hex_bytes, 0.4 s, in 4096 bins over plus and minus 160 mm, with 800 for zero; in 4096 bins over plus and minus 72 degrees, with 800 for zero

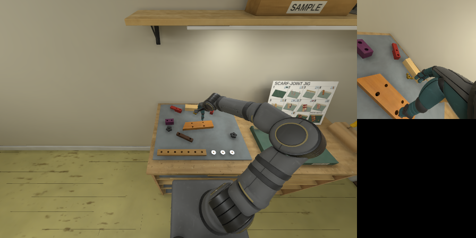R 143 548 526, 0 100 -1, -10 1 100, 71, tips 13 -3 104, 20 81 106, 6 81 106. Base. Head 0 49. Camera 1544, 0 75 66, 100 0 0

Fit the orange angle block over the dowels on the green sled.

80F808B02800800800215800800800800800800800800800800800800800800
